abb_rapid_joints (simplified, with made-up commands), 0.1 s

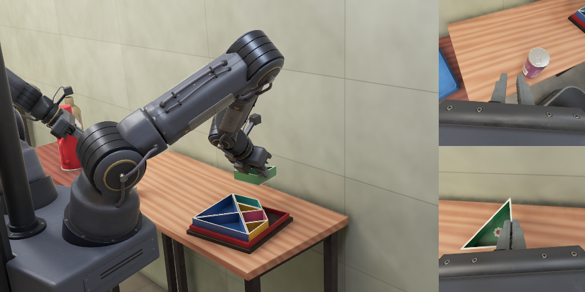R joints 23 54 29 108 47 -41 107, 590 -187 774, 67 -4 -74, -5 -100 0, 2. L joints 79 29 46 121 26 21 71, 421 320 838, 54 -45 -71, -64 -77 0, 16. Torso joints 453. Camera -597 -1005 1375, 73 59 -34, 61 -79 -7
T_ROB_R: MoveAbsJ [22.8,54.3,29.4,107.7,47.3,-41.3,106.5], v10, fine, tool0;
T_ROB_R: g_MoveTo 1.8;
T_ROB_L: MoveAbsJ [79.2,28.6,46.4,120.6,25.8,21.2,71.1], v10, fine, tool0;
T_ROB_L: g_MoveTo 16.0;
Set_torso [452.8];

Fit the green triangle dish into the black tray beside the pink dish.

T_ROB_R: MoveAbsJ [27.5,51.9,29.1,108.8,41.7,-31.1,101.4], v200, fine, tool0;
T_ROB_R: g_MoveTo 0.0;
